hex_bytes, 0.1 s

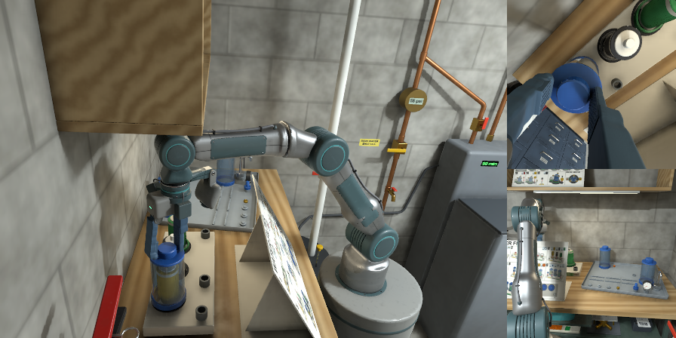R -148 527 671, -1 100 -1, 77 1 63, 53. Base. Camera 720, 3 42 91, 100 -7 0

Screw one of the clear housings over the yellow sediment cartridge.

84480080B8047FF55767F800800800
